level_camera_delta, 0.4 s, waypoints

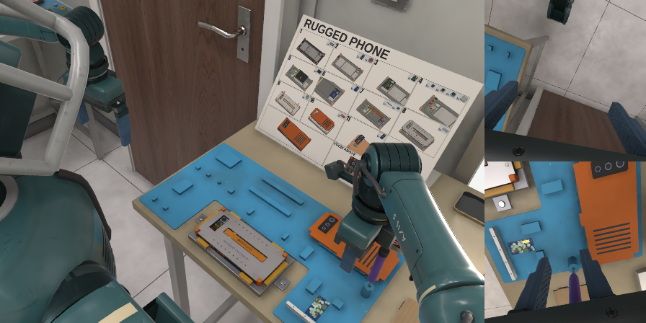R 207 571 390, 0 100 0, 68 0 74, 36. L -262 513 644, -1 100 1, -84 -1 54, 110. Base. Camera 1495, 2 68 73, 100 -3 0

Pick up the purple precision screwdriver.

R507500498500500499500 L500500500 B500500500
